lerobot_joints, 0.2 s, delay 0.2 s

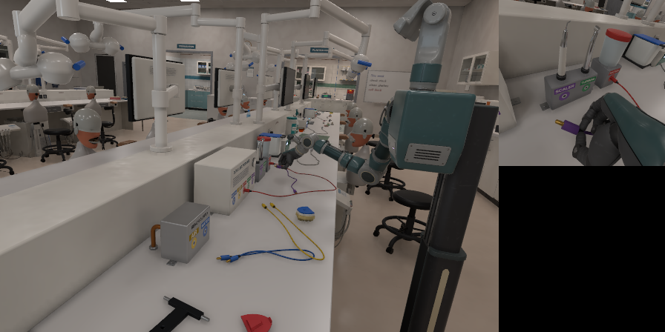R joints 5 33 23 92 25 -65 43, 530 -496 951, 33 25 -91, 60 -80 0, 0, tips 17 35 106, 19 53 108, 7 44 66, -9 41 59, -21 41 53. Torso joints 817. Base. Camera 275 1011 1385, 26 -93 -27, -96 -29 6
{"j1.pos": 4.5, "j2.pos": 33.3, "j3.pos": 22.5, "j4.pos": 92.4, "j5.pos": 25.1, "j6.pos": -65.3, "j7.pos": 43.4, "grip.pos": 0, "thumb_x.pos": 17.3, "thumb_y.pos": 35.3, "thumb_z.pos": 106.3, "index_x.pos": 18.9, "index_y.pos": 52.7, "index_z.pos": 108.2, "middle_x.pos": 6.8, "middle_y.pos": 44.4, "middle_z.pos": 66.2, "ring_x.pos": -9.5, "ring_y.pos": 40.9, "ring_z.pos": 59.3, "little_x.pos": -21.3, "little_y.pos": 40.6, "little_z.pos": 53.4, "t1.pos": 816.8, "forward.pos": 0.0, "left.pos": 0.0, "turn_left.pos": 0.0}

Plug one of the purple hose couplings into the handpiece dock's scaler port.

{"j1.pos": 10.9, "j2.pos": 24.6, "j3.pos": 23.5, "j4.pos": 88.0, "j5.pos": 2.3, "j6.pos": -64.9, "j7.pos": 63.8, "grip.pos": 0, "thumb_x.pos": 17.8, "thumb_y.pos": 39.1, "thumb_z.pos": 104.5, "index_x.pos": 19.5, "index_y.pos": 49.4, "index_z.pos": 106.4, "middle_x.pos": 6.8, "middle_y.pos": 44.4, "middle_z.pos": 66.2, "ring_x.pos": -10.5, "ring_y.pos": 41.9, "ring_z.pos": 59.3, "little_x.pos": -20.9, "little_y.pos": 40.8, "little_z.pos": 53.2, "t1.pos": 816.8, "forward.pos": 0.0, "left.pos": 0.0, "turn_left.pos": 0.0}
